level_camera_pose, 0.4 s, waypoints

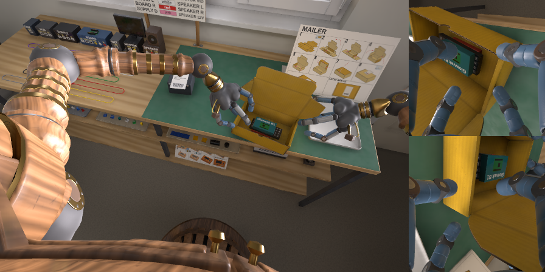R 420 673 480, -73 64 22, -24 -55 80, 80, tips 0 -49 178, 50 0 179, -2 50 179, -50 0 179. L 153 676 504, 59 79 -17, -73 43 -52, 80, tips 0 49 179, 49 0 179, 0 -50 179, -50 0 179. Base. Camera 1543, 0 86 52, 100 0 0
R605668370427564522476445580080t500500500i500500500m500500500r500500500 L538669376559579483427543448080t500500500i500500500m500500500r500500500 B500500500

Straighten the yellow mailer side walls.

R594666370432564535491446584079m503499500r500500499 Lm500499500r501500500
